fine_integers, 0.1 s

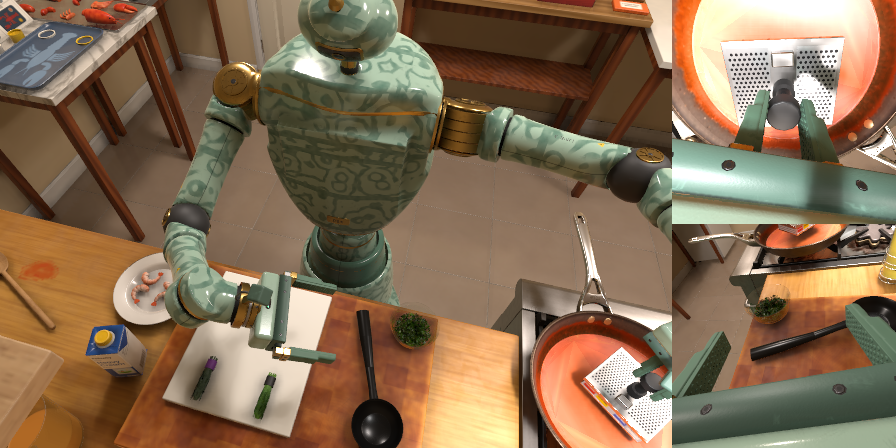R 513 66 1102, -20 90 -38, 98 22 0, 110. L 471 594 1057, 1 -1 -100, -86 -51 0, 28. Base. Camera 790 143 1740, -59 -14 -79, -24 97 1
51331,6640,110219,-12868,-16148,-8682,11000,47140,59354,105721,27279,-15560,172,2807,0,0,0

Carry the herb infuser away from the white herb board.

51338,6609,110223,-12874,-16159,-8674,11000,47032,59236,103854,27262,-15552,169,78,1,5,2
